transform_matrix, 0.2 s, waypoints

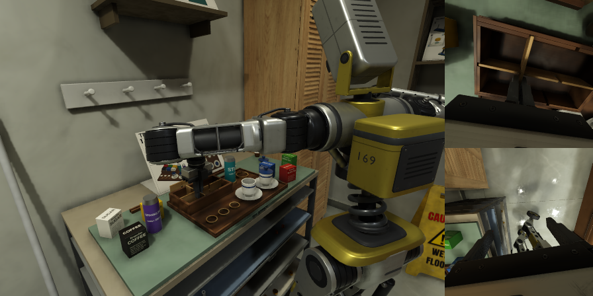R 289 -369 197, 0 0 -100, -81 -58 0, 110. L 347 399 64, 0 0 -100, 44 -90 0, 4. Base. Camera -416 545 501, 90 -30 -31, -32 -95 -4
right matrix: 0.582 -0.813 0.002 0.289 -0.813 -0.582 -0.004 -0.369 0.005 0.001 -1.000 0.197; gripper: 0.110
left matrix: 0.898 0.441 0.000 0.347 0.441 -0.898 0.001 0.399 0.000 -0.001 -1.000 0.064; gripper: 0.004
base: 0.000 0.000 0.000

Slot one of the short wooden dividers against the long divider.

right matrix: 0.583 -0.813 0.001 0.289 -0.813 -0.583 -0.005 -0.369 0.005 0.002 -1.000 0.197
left matrix: 0.898 0.441 0.000 0.347 0.441 -0.898 0.001 0.399 0.001 -0.001 -1.000 0.057
base: 0.000 0.000 0.001
